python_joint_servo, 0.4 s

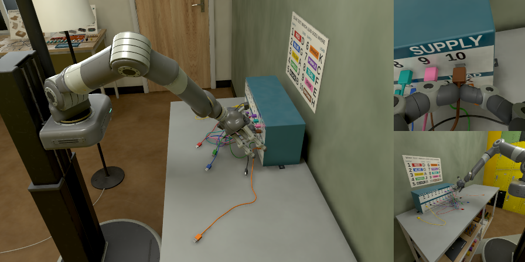R joints 39 59 48 114 31 -36 58, 751 56 153, 76 16 -63, -3 -96 -28, 0, tips 0 -12 158, 30 101 174, 0 9 161, -30 100 174. Torso joints 890. Base. Camera 509 -1015 893, 0 83 -55, 100 -4 -5
arm.servo_j([0.678, 1.023, 0.845, 1.987, 0.549, -0.622, 1.018])
arm.gripper.move(0.000)
arm.move_thumb(0.000, -0.012, 0.158)
arm.move_index(0.030, 0.101, 0.174)
arm.move_middle(0.000, 0.009, 0.161)
arm.move_ring(-0.030, 0.100, 0.174)
torso.move(0.890)
base.move(0.000, 0.000, 0.000)

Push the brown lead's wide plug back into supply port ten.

arm.servo_j([0.669, 1.027, 0.840, 1.965, 0.549, -0.614, 1.012])
arm.move_thumb(0.000, -0.008, 0.156)
arm.move_index(0.030, 0.096, 0.175)
arm.move_middle(0.000, 0.001, 0.157)
arm.move_ring(-0.030, 0.096, 0.176)
